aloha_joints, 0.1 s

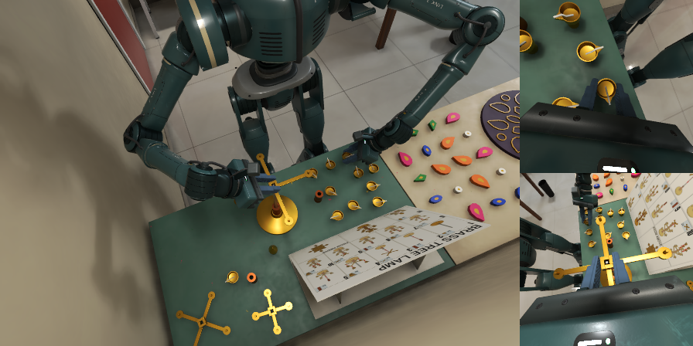R joints 25 51 -19 112 -82 85 -53, 405 -183 254, 1 73 -68, 100 0 1, 22. L joints 77 43 -126 101 -67 36 -87, 310 129 23, -29 -46 -84, -84 54 0, 30. Torso joints 452. Base. Camera 691 -263 913, -45 8 -89, 36 93 -9
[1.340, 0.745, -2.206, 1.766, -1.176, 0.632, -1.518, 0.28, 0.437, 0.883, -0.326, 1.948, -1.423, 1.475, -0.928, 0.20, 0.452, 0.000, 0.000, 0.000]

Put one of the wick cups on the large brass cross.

[1.340, 0.745, -2.206, 1.766, -1.176, 0.632, -1.518, 0.00, 0.393, 0.876, -0.337, 1.931, -1.448, 1.445, -0.974, 0.00, 0.452, 0.000, 0.000, 0.000]
